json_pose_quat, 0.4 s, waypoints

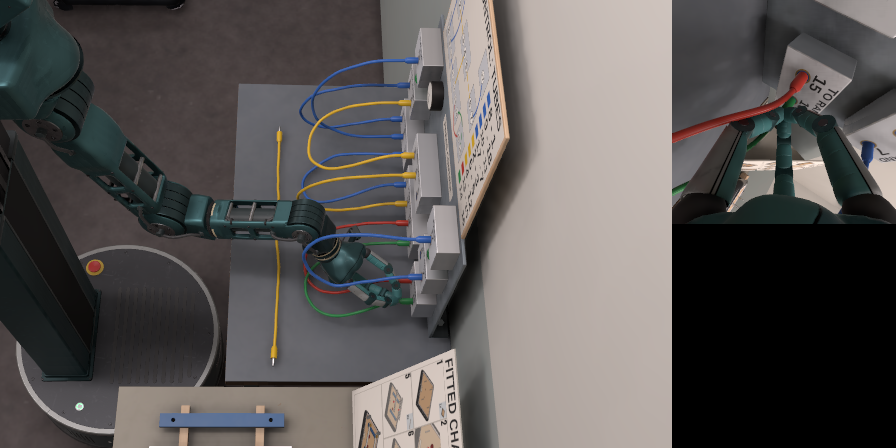R 644 -157 903, 82 -46 -34, 25 -25 93, 0, tips 0 -7 153, 5 3 153, -7 4 151. Base. Camera 426 -769 2428, 7 45 -89, 100 -3 6
{"arm": {"position": [0.644, -0.157, 0.903], "rotation": [0.480, 0.727, 0.378, 0.313], "gripper": 0.000, "thumb": [0.000, -0.007, 0.153], "index": [0.005, 0.003, 0.153], "middle": [-0.007, 0.004, 0.151]}, "base": [0.000, 0.000, 0.000]}

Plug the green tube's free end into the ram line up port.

{"arm": {"position": [0.636, -0.157, 0.903], "rotation": [0.482, 0.724, 0.379, 0.317], "gripper": 0.010, "thumb": [0.000, 0.012, 0.143], "index": [-0.015, -0.009, 0.138], "middle": [0.011, -0.006, 0.139]}}
